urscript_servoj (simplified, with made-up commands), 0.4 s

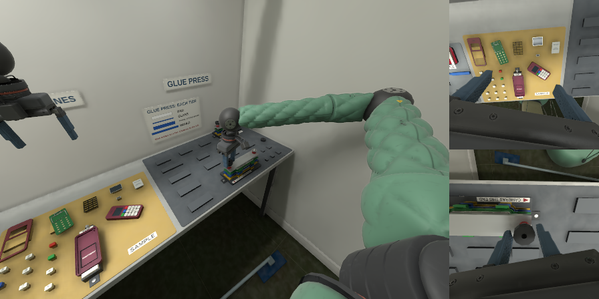R joints 103 59 -106 126 92 -82 -146, 616 -253 107, 0 0 -100, -52 85 0, 43. L joints 109 59 -90 113 106 -101 56, 677 299 322, 0 0 -100, 0 -100 0, 110. Torso joints 580. Base. Camera 143 -33 552, 75 -31 -59, -38 -92 0
right: servoj([1.7961, 1.0346, -1.8472, 2.2042, 1.6068, -1.4360, -2.5411])
right: rq_move(155)
left: servoj([1.9024, 1.0237, -1.5622, 1.9789, 1.8422, -1.7648, 0.9825])
left: rq_move(0)
set_torso([0.580])
set_base([0.000, 0.000, 0.0000])

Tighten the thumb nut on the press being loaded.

right: servoj([1.8108, 1.0334, -1.8603, 2.2037, 1.6149, -1.4317, -2.3008])
right: rq_move(200)
left: servoj([1.9047, 1.0228, -1.5610, 1.9772, 1.8446, -1.7674, 0.9823])
set_torso([0.578])
set_base([0.000, 0.000, 0.0002])
